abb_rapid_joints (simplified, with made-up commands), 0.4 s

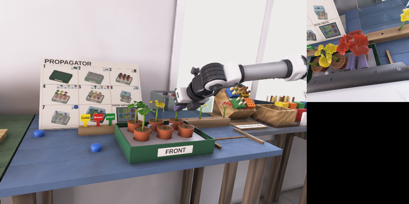R joints 36 105 -94 118 -131 65 -96, 807 209 122, 76 18 -62, 23 -97 -1, 6. Torso joints 568. Base. Camera 82 436 301, 96 -17 -21, -16 -98 8
MoveAbsJ [35.9,105.3,-94.3,117.8,-130.6,65.2,-95.6], v10, fine, tool0;
g_MoveTo 5.9;
Set_torso [568.0];
Set_base [0.0,0.0,0.0];

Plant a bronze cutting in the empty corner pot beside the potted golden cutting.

MoveAbsJ [35.3,102.7,-97.7,118.2,-135.4,64.8,-93.3], v80, fine, tool0;
g_MoveTo 6.2;
